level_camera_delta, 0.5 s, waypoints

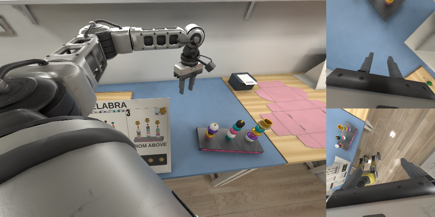R 437 -7 -76, 0 100 0, 72 0 -70, 110. L 104 331 418, 4 100 -5, -86 0 -52, 40. Base. Head 44 48. Camera 515, 0 74 67, 100 0 0

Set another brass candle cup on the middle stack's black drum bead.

R500500500500500500500 L351528583497432496500 B500500500 E500500
